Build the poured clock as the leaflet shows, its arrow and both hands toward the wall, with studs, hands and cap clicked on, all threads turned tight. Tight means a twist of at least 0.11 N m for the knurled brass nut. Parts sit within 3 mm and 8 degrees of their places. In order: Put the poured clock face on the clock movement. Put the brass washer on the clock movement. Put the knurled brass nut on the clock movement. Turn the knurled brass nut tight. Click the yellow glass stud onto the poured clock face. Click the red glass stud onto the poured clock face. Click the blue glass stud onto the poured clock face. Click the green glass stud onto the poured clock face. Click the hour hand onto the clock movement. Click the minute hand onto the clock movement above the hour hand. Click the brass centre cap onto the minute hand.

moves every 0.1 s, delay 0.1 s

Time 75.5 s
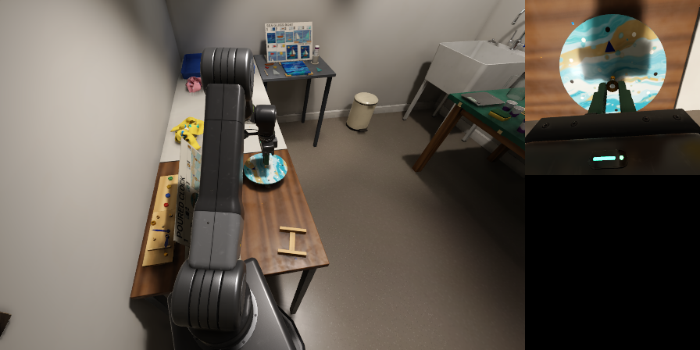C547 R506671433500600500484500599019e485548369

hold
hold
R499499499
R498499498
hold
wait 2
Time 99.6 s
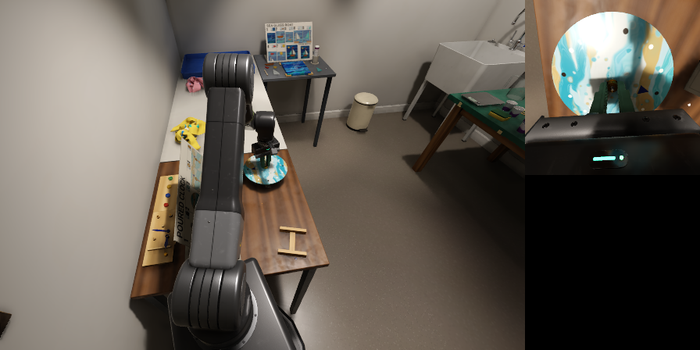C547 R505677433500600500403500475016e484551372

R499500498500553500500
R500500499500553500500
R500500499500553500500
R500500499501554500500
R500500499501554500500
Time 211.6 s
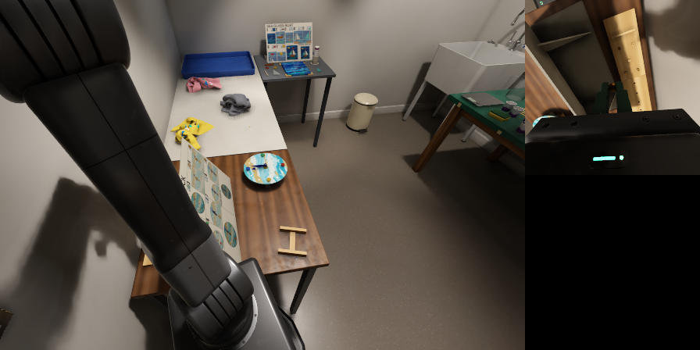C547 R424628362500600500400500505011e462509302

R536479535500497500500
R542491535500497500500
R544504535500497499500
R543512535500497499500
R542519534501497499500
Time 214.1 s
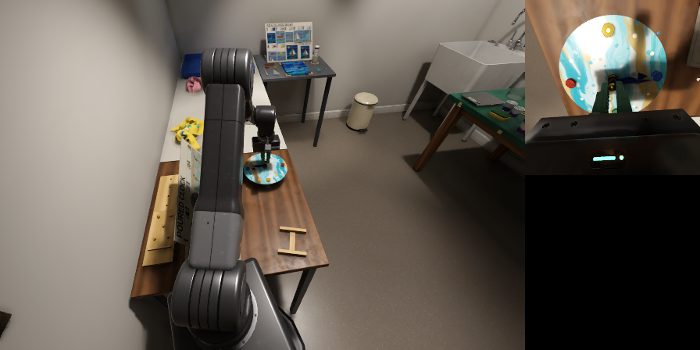C547 R506671433500600500401500485011e484548369

hold
R499499498
R498499498
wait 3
R499500499
R499501499
R499501499
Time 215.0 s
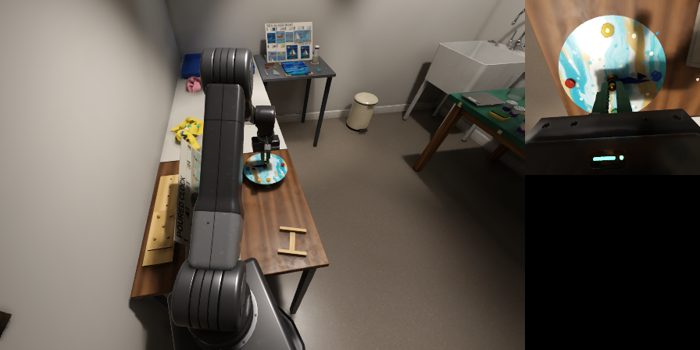C547 R505671433500600500401500485011e484548370

R499501498
R499501498
R500501499
R500502499
hold
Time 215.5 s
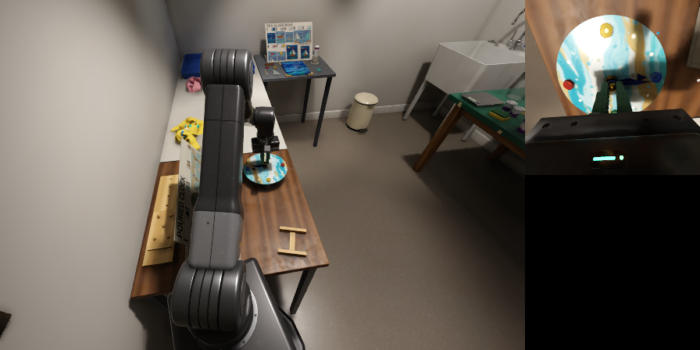C547 R505673433500600500401500485011e484549370

hold
R499499499
R499496498
hold
R500498498
R500501498
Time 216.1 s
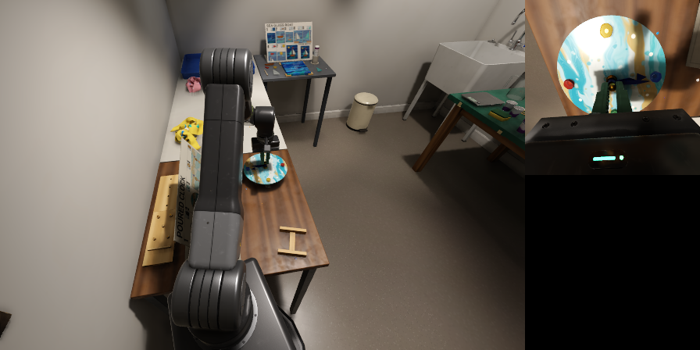C547 R505672433500600500401500485011e484548370

R500502499
R499502499
R499501499
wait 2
R500499499
R500496499
R499496499
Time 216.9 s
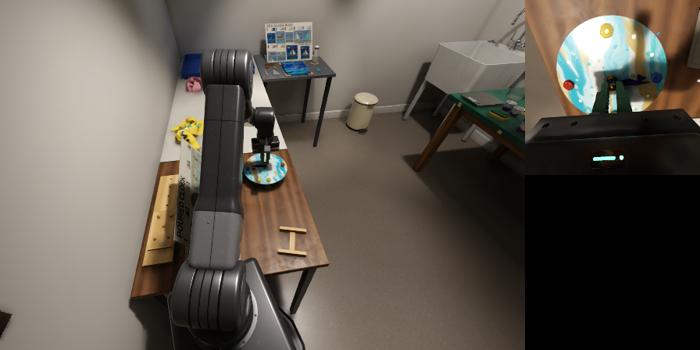C547 R505672433500600500401500485011e484548370

R499498500
R499501500
R499502499
R499502499
hold
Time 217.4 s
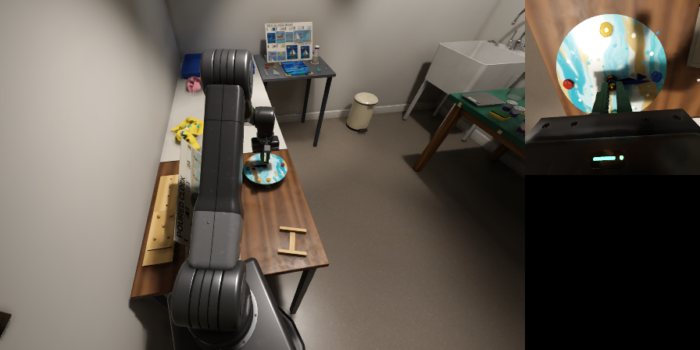C547 R505672433500600500401500485011e484549370

R500501499
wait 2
R500499499
R500496498
hold
R501498498
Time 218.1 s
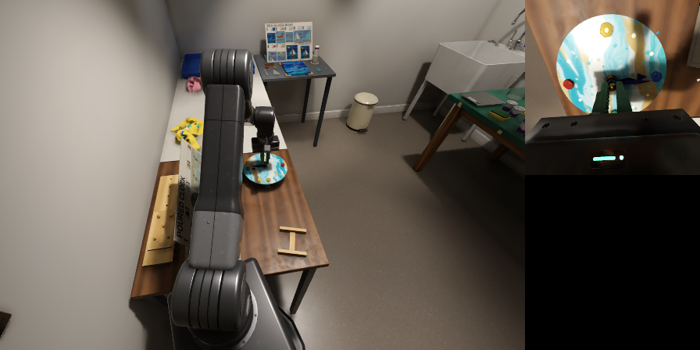C547 R505672433500600500401500485011e484548370

R501501498
R500502499
R499502499
R499501499
hold
hold
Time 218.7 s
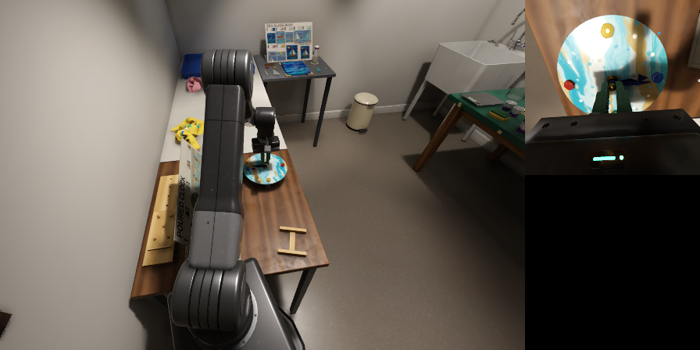C547 R505673433500600500401500485011e484549370

R499499499
R499496499
hold
R499498500
R499501500
R500502500
R500502499
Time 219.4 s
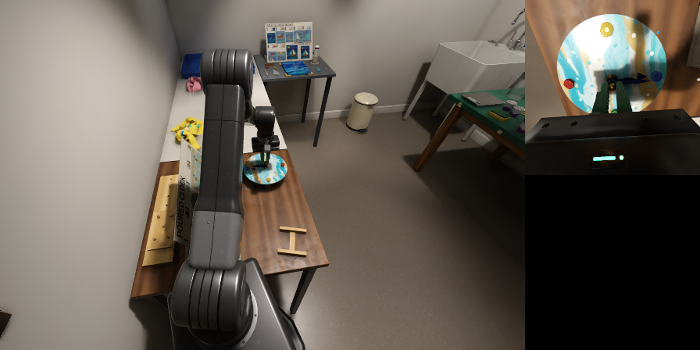C547 R505672433500600500401500485011e484549370

hold
hold
R500499498
R500496498
R500496497
R499498496
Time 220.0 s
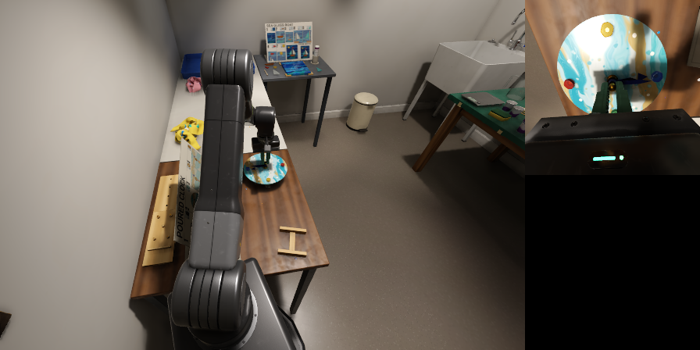C547 R505672433500600500401500485011e484548370

R499501497
R499502498
R500502499
R500501499
hold
hold
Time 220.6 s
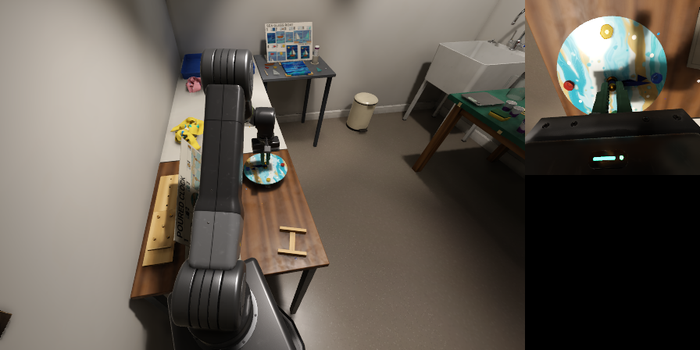C547 R505673433500600500401500485011e484548370

R500499499
R499496499
hold
R498498499
R499501499
R499502499
R500502499
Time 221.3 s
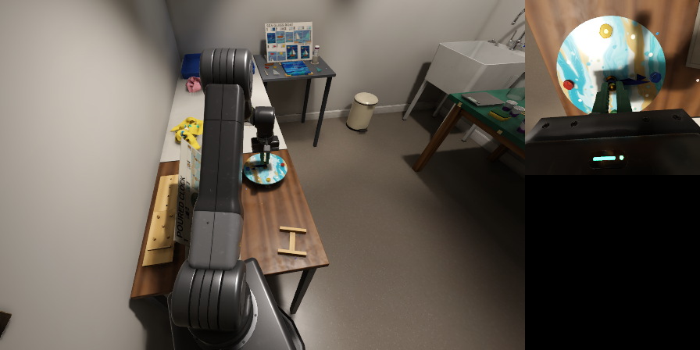C547 R505672433500600500401500485011e484548370

hold
R500501499
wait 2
R499499499
R500497499
hold
R501498500
R501500500
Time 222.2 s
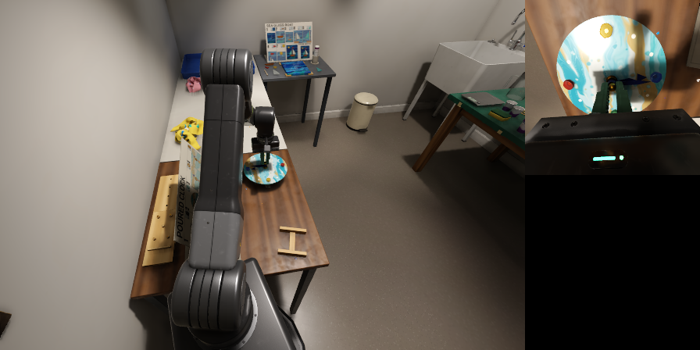C547 R505672433500600500401500485011e484548370

R500501499
R500502499
R499502499
hold
hold
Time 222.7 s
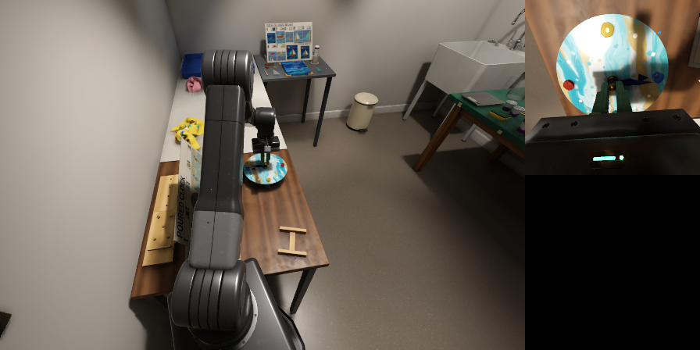C547 R505673433500600500401500485011e484549370

hold
R500501498
R500502498
R500504498
R500505499
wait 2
R499502499
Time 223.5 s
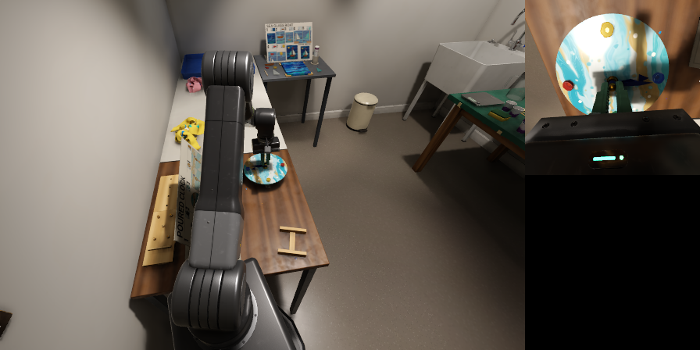C547 R505674433500600500401500485011e484550371

R499500499
R499498499
R499497499
R500496498
hold
hold
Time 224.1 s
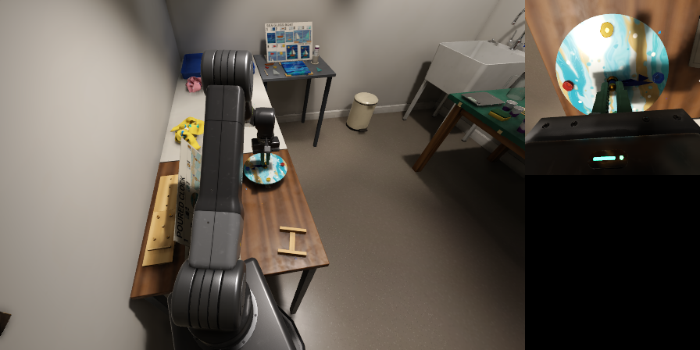C547 R505673433500600500401500485011e484549370

hold
R499500499
R499501499500500500510
R499501499500500500509
hold
